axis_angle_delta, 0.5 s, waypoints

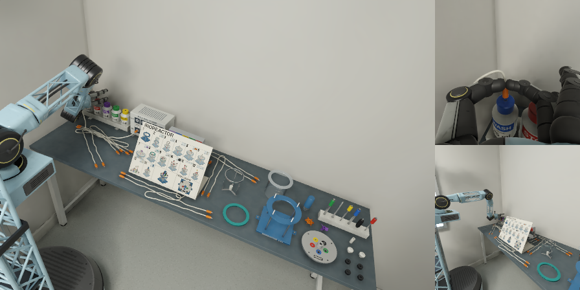R 939 294 976, 97 25 0, 25 -97 -4, 0, tips 0 -16 159, 30 109 169, 0 5 161, -30 109 169. Base. Camera -469 -833 2015, 77 12 -62, 28 -94 17

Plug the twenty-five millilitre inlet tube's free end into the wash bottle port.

position: -0.6 -0.3 -1.7; rotation: -0.88 0.48 -0.01 4.6; thumb: 0.0 1.1 -0.6; index: 0.0 0.2 -0.2; middle: 0.0 -1.6 -1.1; ring: 0.0 0.2 -0.2
base: 0.0 0.0 0.0
